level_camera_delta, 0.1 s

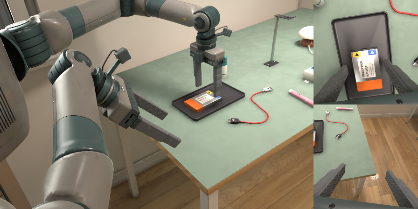R -16 422 536, 67 72 16, 24 0 -97, 100. L 135 548 907, 2 100 1, 55 0 -84, 89. Camera 606, -5 55 83, 100 10 0

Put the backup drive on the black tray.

R500500500 L473449491500500500500
